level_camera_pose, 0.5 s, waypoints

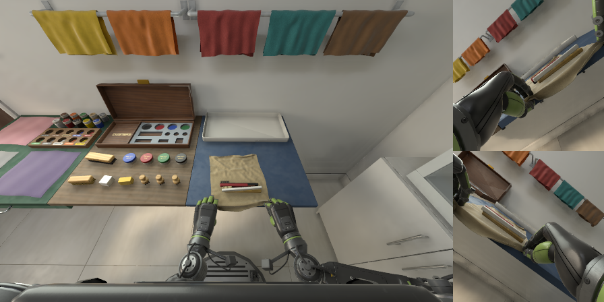R 161 588 230, -13 74 66, -14 -67 72, 0, tips 14 45 124, 21 51 126, 3 50 127, -13 47 122, -27 49 110. L -49 603 235, 8 75 65, -12 66 -74, 8, tips 16 -39 122, 21 -61 124, 4 -63 125, -13 -59 122, -27 -61 109. Base. Head 0 49. Camera 1405, 0 75 66, 100 0 0
R540647307487574566486433572000t500500500i500500500m500500500r500500500l500500500 L488651309508575565488566426008t500500500i500500500m500500500r500500500l500500500 B500500500 E500500

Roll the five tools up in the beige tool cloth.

Rt504519492i499486494m501492496l499500500 L488649307508575565488566425000t501488496i499510498m500507498r500503500l500504500
